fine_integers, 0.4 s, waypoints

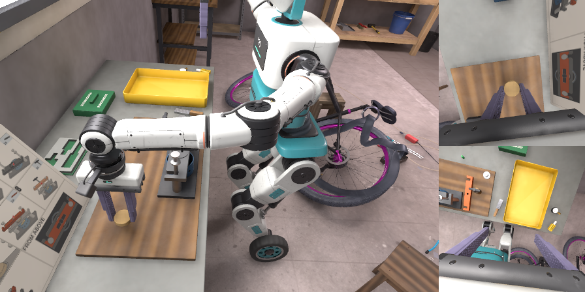R 336 -150 322, 0 0 -100, 0 -100 0, 128. L 542 498 64, 0 1 -100, 100 -7 0, 41. Base. Camera 364 910 656, -9 -75 -65, -100 6 7
33585,-14969,32185,-31416,16,30,12800,54247,49766,6405,-22951,-21421,-128,4132,0,0,0

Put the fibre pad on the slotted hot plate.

33588,-14962,32216,-31418,17,24,12800,49673,36319,10927,-22955,-21418,7,3182,-7,0,0
